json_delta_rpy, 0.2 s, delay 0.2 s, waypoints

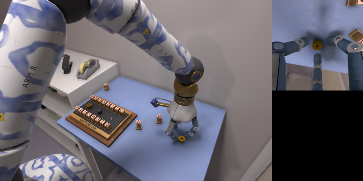R 498 -158 48, -1 0 -100, 97 -25 -1, 38, tips 0 -27 146, 24 13 147, -24 14 147. Base. Camera 131 -263 510, 64 49 -60, 57 -82 -6

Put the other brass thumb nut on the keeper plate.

{"arm": {"position": {"x": 3.0, "y": -16.6, "z": -8.9}, "rotation": {"roll": -0.4, "pitch": -0.6, "yaw": -0.1}, "thumb": {"thumb_x": 0.0, "thumb_y": -0.6, "thumb_z": -0.3}, "index": {"index_x": -0.1, "index_y": -0.1, "index_z": 0.1}, "middle": {"middle_x": 0.3, "middle_y": -0.8, "middle_z": 0.1}}}
